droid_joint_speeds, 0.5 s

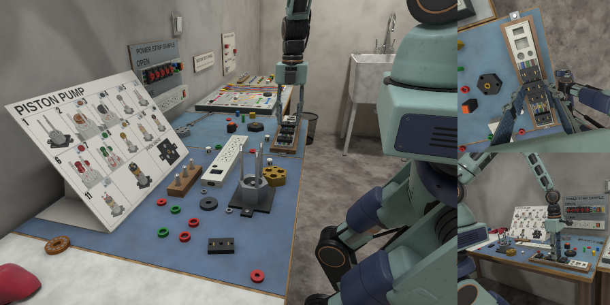R joints 33 42 -14 116 22 24 20, 337 -302 59, 0 0 -100, -99 -12 0, 46. Torso joints 362. Base. Camera 158 589 368, 37 -82 -44, -92 -40 -3

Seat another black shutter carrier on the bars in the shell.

[0.01, 0.02, 0.01, -0.01, 0.01, -0.01, -0.01, 0.73, 0.000, 0.000, 0.000, 0.000]
